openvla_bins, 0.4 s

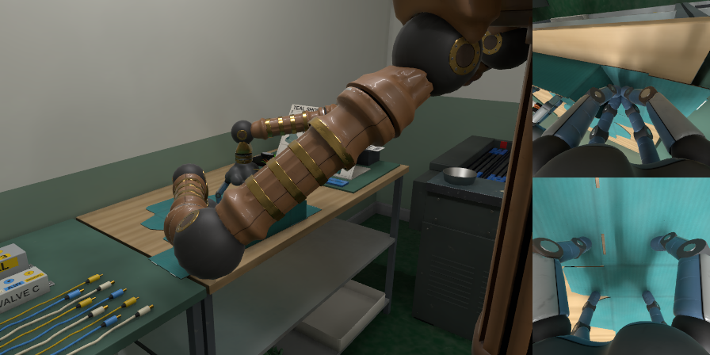R -76 115 1561, 1 94 33, -100 2 -2, 140, tips 0 -80 179, 79 0 179, 0 80 178, -81 1 179. L -164 200 1266, 8 69 72, 5 72 -69, 3, tips 0 11 180, 12 0 181, 0 -11 180, -12 0 181. Base. Camera 642, -1 -94 -33

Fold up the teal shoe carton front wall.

128 128 128 128 128 128 184 128 128 128 128 128 128 128 128 128 129 128 128 145 107 156 68 141 112 0 128 108 114 99 128 105 128 155 106 156 128 105 128 128 128
